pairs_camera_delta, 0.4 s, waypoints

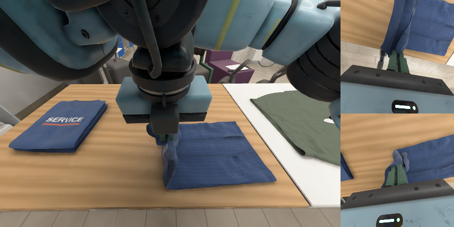R -12 -97 390, -1 64 77, 100 -2 3, 4. L -7 43 233, 0 64 77, 100 -3 2, 6. Base. Head 0 42. Camera 435, 0 -74 -67

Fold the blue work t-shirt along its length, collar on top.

R: position x=+34 y=-8 z=-6 rotation rx=+0.0 ry=-0.5 rz=+0.5 grip=-1 | L: position x=+37 y=-9 z=-6 rotation rx=+0.0 ry=+0.0 rz=-0.1 grip=-3 | base forward=+0 left=+0 turn_left=+0.0
